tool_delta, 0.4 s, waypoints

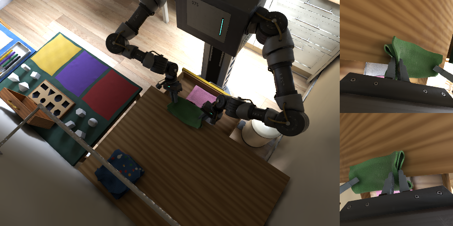R -59 1107 527, 8 86 -51, -73 39 55, 13. L 94 1106 407, -51 86 -6, -73 -39 56, 7. Base. Camera 1949, -7 93 37, 100 8 0

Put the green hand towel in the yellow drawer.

R386482494499492500495 L395462471500492500498 B500500500
